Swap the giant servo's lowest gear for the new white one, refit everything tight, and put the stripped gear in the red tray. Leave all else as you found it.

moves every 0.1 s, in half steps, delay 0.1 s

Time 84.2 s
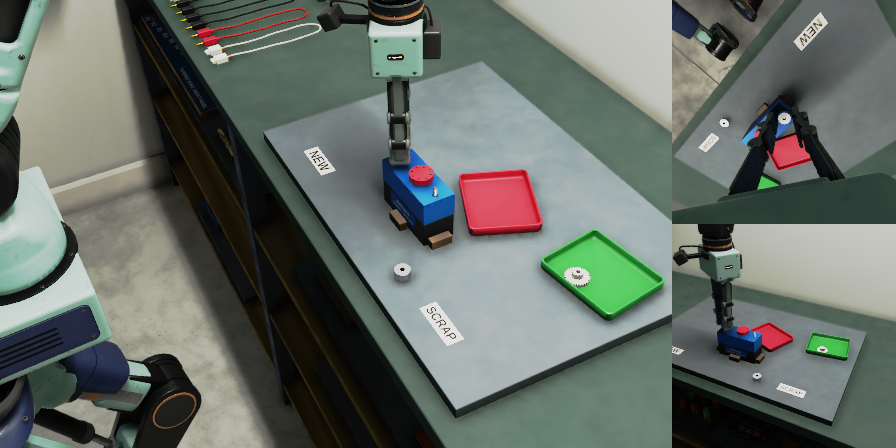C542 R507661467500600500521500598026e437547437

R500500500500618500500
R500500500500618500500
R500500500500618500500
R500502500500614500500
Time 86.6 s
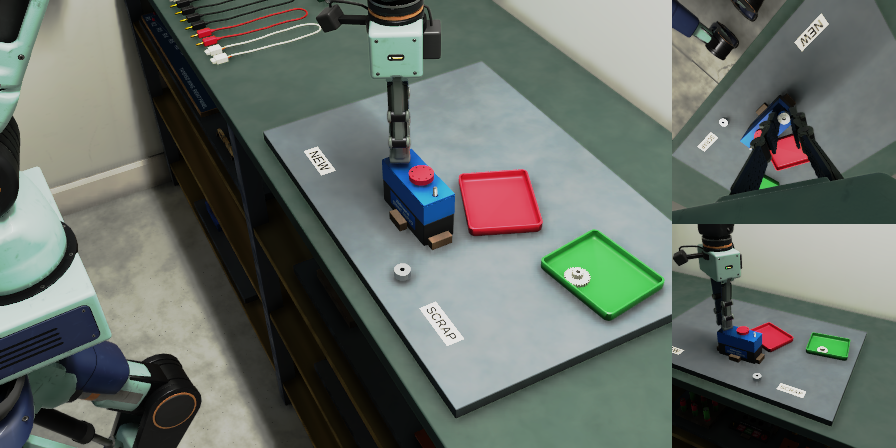C542 R506661467500600500498500600020e437547436

R501500499500386500500
R501500499500384500500
R501498499500386500500
R500498500500386500500
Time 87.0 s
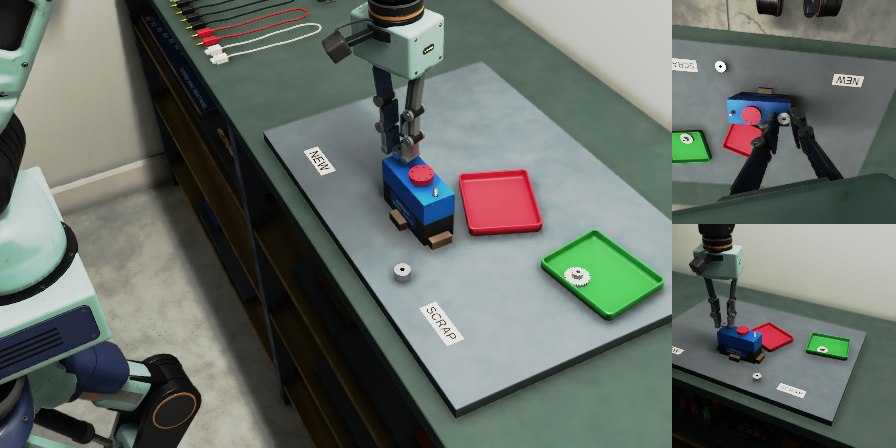C542 R506661467500600500423500564020e440548431

R500500500499384499500
R500500500499386499500
R501498499500388500500
R501498499500392500500
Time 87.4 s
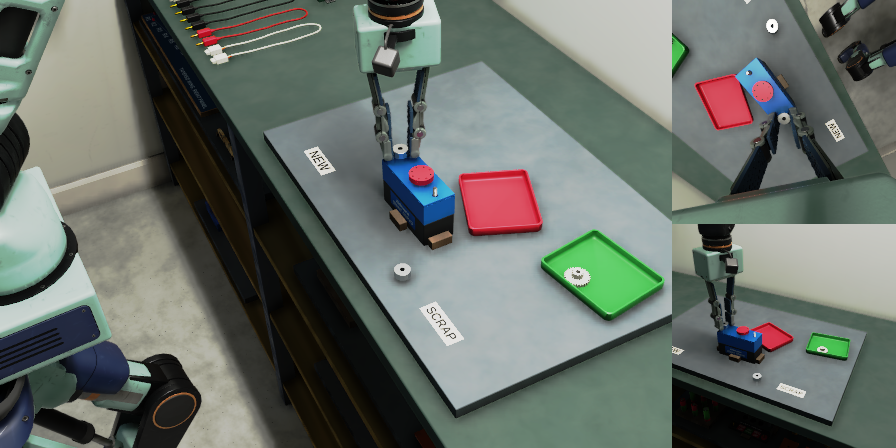C542 R506661467500600499401500484020e442549426

R500498500500422500500
R500500500500460500510e507506484
R500500500500484500506
hold
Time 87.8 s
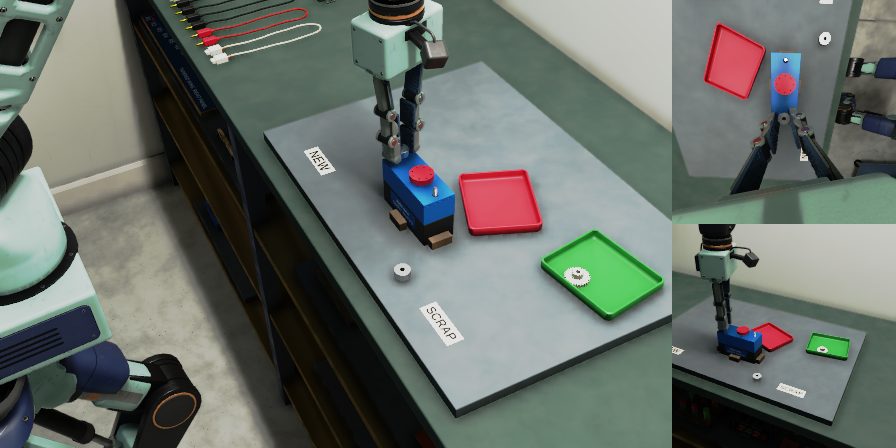C542 R507661467500600500427500432022e444551422

hold
hold
hold
R500500500500548500500
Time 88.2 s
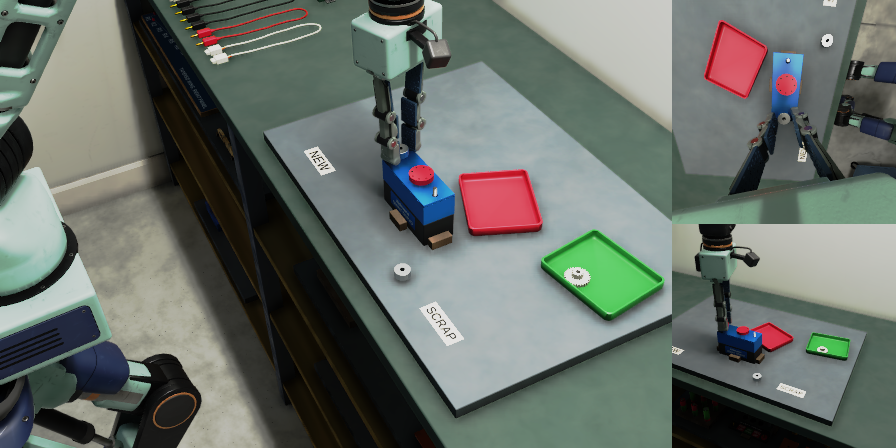C542 R507661467500600500428500431026e444551421

R500500500500596500500
R499500501500614500500
R500500500500618500500
R500500500500618500500
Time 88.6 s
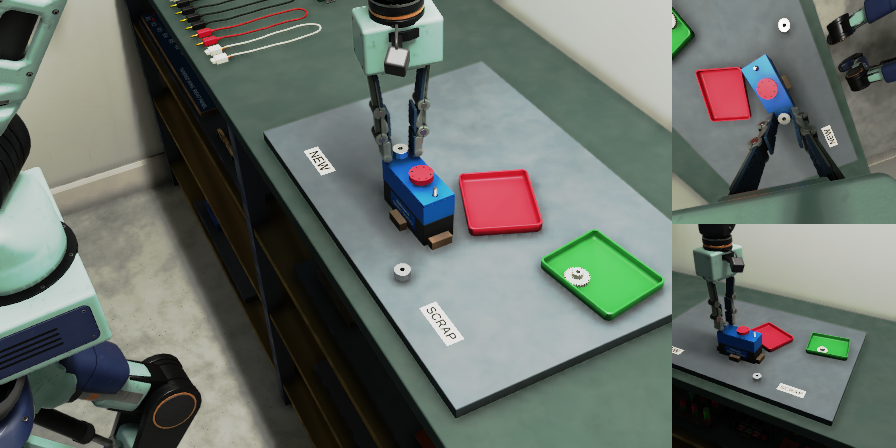C542 R507661467500600500400500492026e442549426

R500500500500616500500
R500500500500616500500
R499500501500614500500
R499500501500616500500
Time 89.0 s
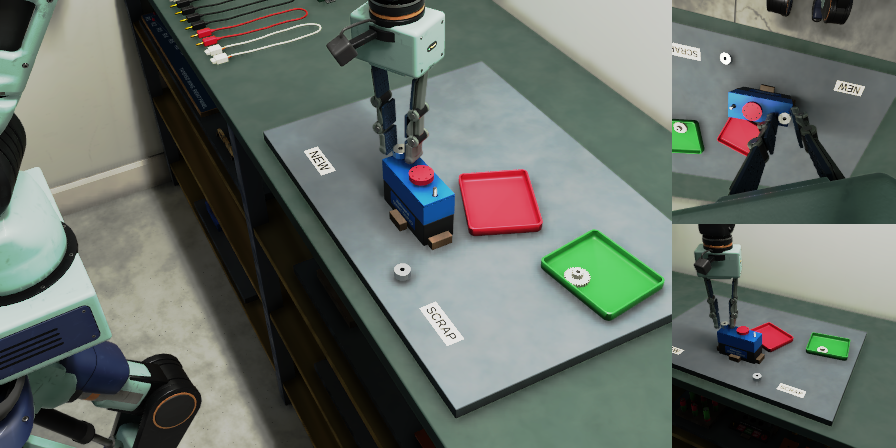C542 R507661467500600500430500571026e439548431

R500500500500616500500
R500500500500616500500
R500500500500618500500
R500500500500618500500e493498516
